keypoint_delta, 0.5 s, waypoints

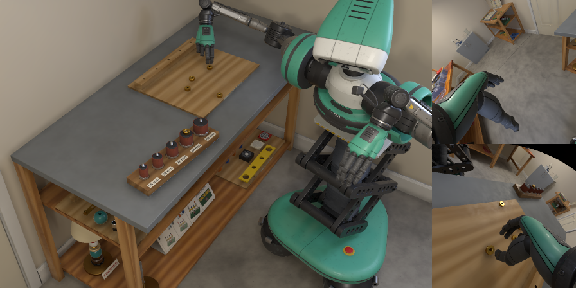R -20 1263 1949, -1 100 0, 2 0 -100, 36, tips 15 21 124, 24 73 125, 7 72 126, -10 40 66, -22 39 59. L 380 1028 1051, 0 100 0, 73 0 69, 96, tips 15 12 123, 21 -106 124, 4 -106 125, -13 -107 122, -28 -104 102. Base. Camera 1337, 0 67 74, 100 -1 0

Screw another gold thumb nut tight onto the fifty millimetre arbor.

R501516511500499507504500498t500500500i500500500m500500500r500500499l500500499 L500501499 B500500500
